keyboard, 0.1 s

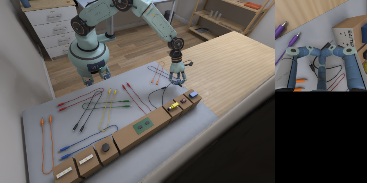R 298 584 547, 25 88 -41, -41 -29 -87, 1, tips 0 -9 132, 7 3 129, -6 6 133. Base. Camera 636, 5 78 63, 100 -6 0

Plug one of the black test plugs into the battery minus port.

> d5 f3 s3 e2 l2 x1
